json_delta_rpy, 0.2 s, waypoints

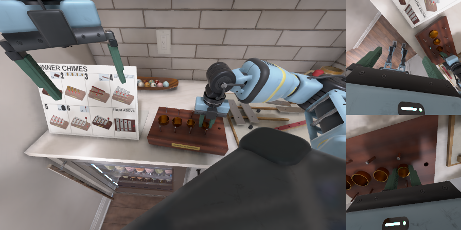R 367 -319 71, 0 0 -100, -65 -76 0, 29. L 432 -5 319, 0 0 -100, 0 -100 0, 110. Base. Camera 166 -41 439, 61 -36 -71, -51 -86 0

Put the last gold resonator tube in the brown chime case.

{"right": {"rotation": {"roll": 0.1, "pitch": 0.0, "yaw": 0.0}, "grip": 0.40}, "left": {"position": {"x": 0.1, "y": -0.1, "z": -0.2}}}
